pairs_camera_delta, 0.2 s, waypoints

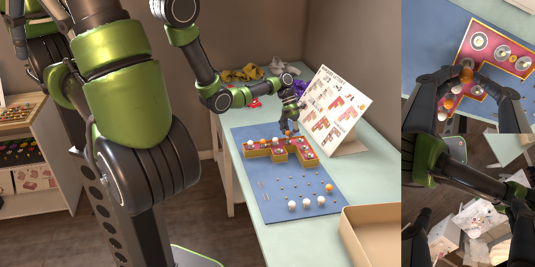R -205 -112 444, 9 82 56, 89 19 -42, 126, tips 0 -75 146, 12 74 147, -12 74 147. L 399 -4 1426, 8 82 57, 42 49 -76, 14, tips 0 15 144, 12 -17 146, -12 -17 146. Base. Camera 1736, -9 -82 -56

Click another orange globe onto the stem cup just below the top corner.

R: position x=+0 y=+0 z=+0 rotation rx=+0.0 ry=+0.0 rz=+0.0 | L: position x=+2 y=+10 z=+8 rotation rx=+0.1 ry=+0.0 rz=+0.0 grip=-14 thumb thumb_x=+0 thumb_y=-26 thumb_z=-14 index index_x=+0 index_y=+24 index_z=-11 middle middle_x=+0 middle_y=+24 middle_z=-11 | base forward=+0 left=+0 turn_left=+0.0
